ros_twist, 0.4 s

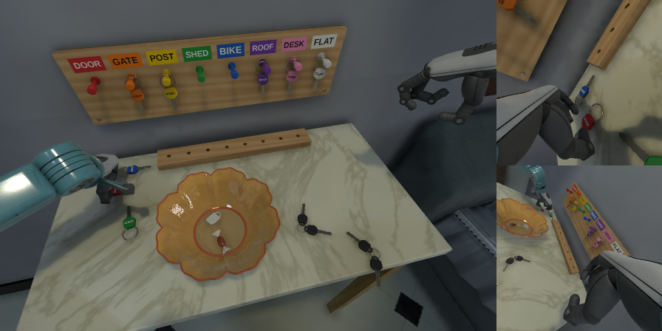R 448 -402 238, 0 0 -100, 80 60 0, 20, tips 17 22 106, 17 72 108, 6 43 74. L 588 240 17, 2 25 -97, -100 6 0, 20, tips 17 -23 106, 17 -71 107, 6 -44 74. Base. Head -13 49. Camera 175 -17 504, 64 -14 -75, -22 -98 0

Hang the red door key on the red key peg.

right_twist: {linear: {x: 0.000, y: 0.000, z: 0.000}, angular: {x: 0.00, y: 0.00, z: 0.00}}
right_gripper: {position: 0.020}
right_thumb: {thumb_x: 0.000, thumb_y: 0.000, thumb_z: 0.000}
right_index: {index_x: 0.000, index_y: 0.000, index_z: 0.000}
right_middle: {middle_x: 0.000, middle_y: 0.000, middle_z: 0.000}
left_twist: {linear: {x: 0.002, y: 0.001, z: -0.049}, angular: {x: 0.00, y: 0.01, z: 0.00}}
left_gripper: {position: 0.020}
left_thumb: {thumb_x: 0.000, thumb_y: 0.000, thumb_z: 0.000}
left_index: {index_x: 0.000, index_y: 0.000, index_z: 0.000}
left_middle: {middle_x: 0.000, middle_y: 0.000, middle_z: 0.000}
cmd_vel: {linear: {x: 0.000, y: 0.000}, angular: {z: 0.000}}
head: {pan: 0.00, tilt: 0.00}
